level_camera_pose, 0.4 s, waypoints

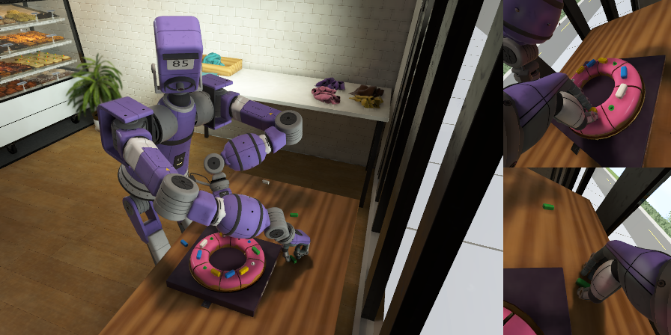R 164 833 832, 0 100 0, 84 0 54, 24, tips 16 27 124, 24 66 125, 6 66 125, -10 40 66. L -67 772 880, 0 100 -4, -49 3 87, 3, tips 24 -39 123, 20 -61 126, 5 -53 123, -10 -43 56. Base. Camera 855, 2 51 86, 100 -3 0
R541708458500600500584500554024t500500500i500500500m500500500r500500500 L483693470500600496451503587003t500500500i500500500m500500500r500500500 B500500500

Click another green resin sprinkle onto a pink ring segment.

R541710458500600500584500554011t499506500i500492500m500493500r500500499 L483695470500600496451503587000t495461476i499528487m499516491
